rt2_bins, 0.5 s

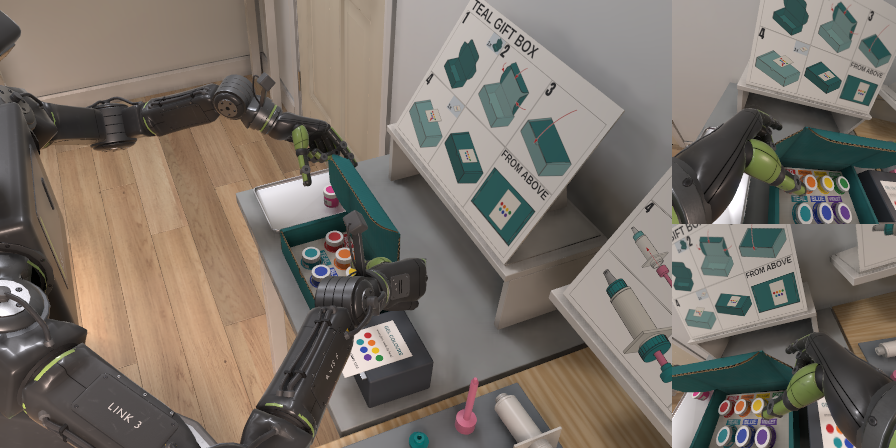R 572 -127 164, 14 79 -60, 97 -24 -9, 64, tips 15 -7 125, 15 101 125, 6 43 74, -10 40 66, -21 39 60. L 570 134 165, 16 -79 -60, -96 -26 8, 64, tips 15 7 125, 15 -100 125, 6 -43 75, -10 -40 66, -21 -39 60. Base. Camera 227 -794 951, 26 68 -68, 93 -36 -1

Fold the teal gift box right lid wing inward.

0 121 144 130 134 152 156 86 128 128 128 128 128 128 128 128 128 128 128 128 128 128 128 121 111 130 122 152 100 86 128 128 128 128 128 128 128 128 128 128 128 128 128 128 128 128 128 128
